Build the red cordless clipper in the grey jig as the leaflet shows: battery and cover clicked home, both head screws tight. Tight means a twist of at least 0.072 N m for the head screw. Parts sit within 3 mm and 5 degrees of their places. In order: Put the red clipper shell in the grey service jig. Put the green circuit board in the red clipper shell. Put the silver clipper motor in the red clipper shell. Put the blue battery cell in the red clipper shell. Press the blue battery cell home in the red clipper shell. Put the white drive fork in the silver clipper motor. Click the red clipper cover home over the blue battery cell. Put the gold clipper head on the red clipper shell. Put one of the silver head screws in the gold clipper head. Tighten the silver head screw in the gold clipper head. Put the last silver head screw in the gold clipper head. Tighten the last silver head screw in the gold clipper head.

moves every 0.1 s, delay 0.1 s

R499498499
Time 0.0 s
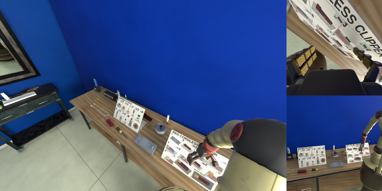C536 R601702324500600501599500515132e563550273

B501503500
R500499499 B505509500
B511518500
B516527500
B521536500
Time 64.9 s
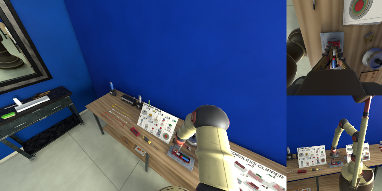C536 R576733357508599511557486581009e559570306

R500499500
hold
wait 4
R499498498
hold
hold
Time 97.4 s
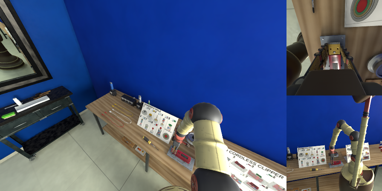C536 R574738361500600500559500580046e562575315

hold
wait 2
R500498499
hold
hold
R500485499
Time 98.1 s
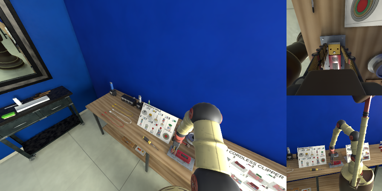C536 R574738360500600500559500581054e562575315

R501469499500500500468
R505455501
R512448504
R525448510
R537453515
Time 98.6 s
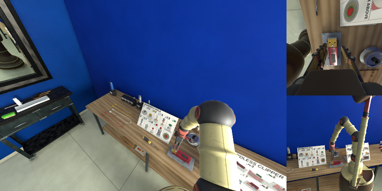C536 R579718362501600501559499581053e561564306

R546461519
R552467520
R555474520500500500500
R557479520
R558483519
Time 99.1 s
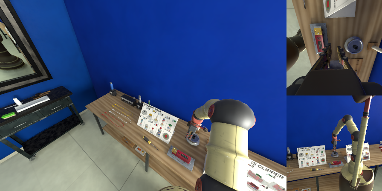C536 R608699374499600500559500581022e572561303

R559485519
R559488519
R559490518
R560493515
R561496511
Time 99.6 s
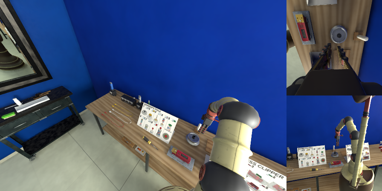C536 R637694383499600500559501581022e585568308

R562501504
R561506497
R558512489
R555518481
R550523473501501499500
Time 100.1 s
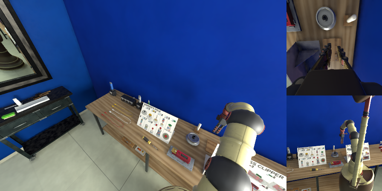C536 R673699381499600500559501581022e607586312

R545528468
R541532466
R537537468
R529543475
R519547483
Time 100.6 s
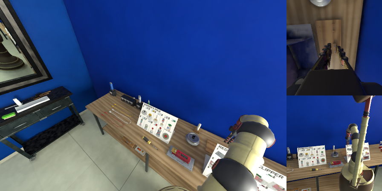C536 R694716366499600500560500580022e619597308

R508544491
R501537497
R498528499
R498519499
R499509498
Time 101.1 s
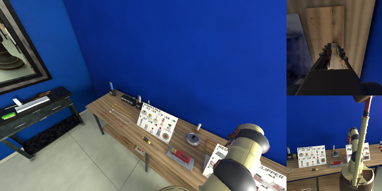C536 R697738363500600500560500580022e625612309

hold
hold
R498498499
hold
hold
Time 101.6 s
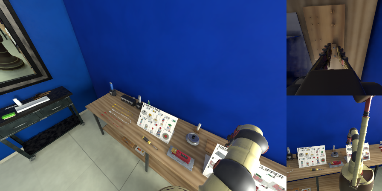C536 R697738363500600500560500580022e625613309

hold
R499497499
hold
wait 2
R499503498
R499508498
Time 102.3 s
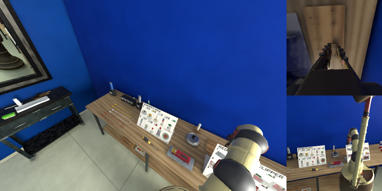C536 R697738363500600500560500580022e625613309

R499509498
R499507499
Re501515502
hold
hold
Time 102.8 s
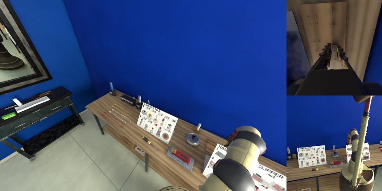C536 R697743363500600500560500580022e626616309

hold
R499499499500500500478
hold
hold
hold
hold
